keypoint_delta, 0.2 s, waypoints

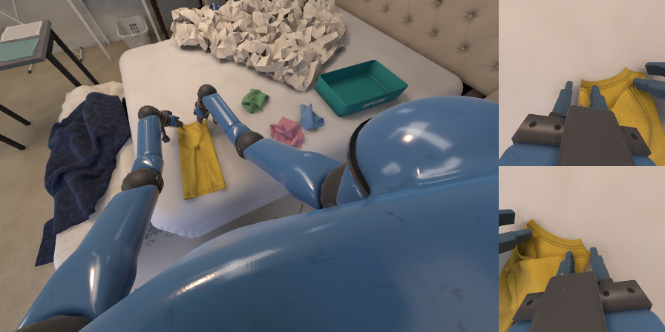R -251 663 648, -35 90 27, 60 0 80, 33. L -380 662 605, 4 83 56, 100 0 -8, 36. Base. Camera 691, 0 88 48, 100 0 0

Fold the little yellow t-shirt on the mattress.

R501507502 L501511500 B500500500
